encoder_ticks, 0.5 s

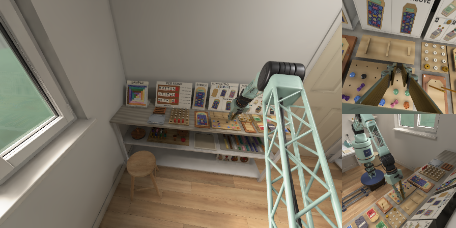R joints 12 66 65 10 27 -21, 1135 -216 44, 39 0 -92, 0 -100 0, 20. Torso joints 176. Base. Camera 67 222 821, 80 11 -59, 14 -99 0
2190,2798,2783,2166,2361,1813,20,176,0,0,2048

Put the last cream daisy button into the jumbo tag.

2185,2784,2791,2160,2368,1823,16,176,0,0,2048
